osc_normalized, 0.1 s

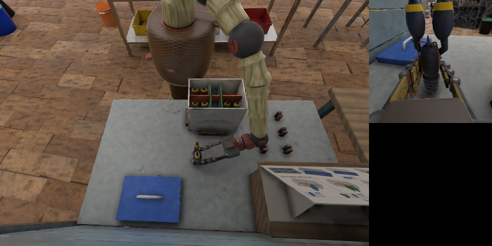R 595 291 50, 50 -83 -26, -85 -52 1, 43. Base. Camera 838 325 821, -44 -18 -88, -32 95 -4

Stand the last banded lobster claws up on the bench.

[0.000, 0.000, 0.000, 0.000, 0.000, 0.000, 0.09, 0.000, 0.000, 0.000]
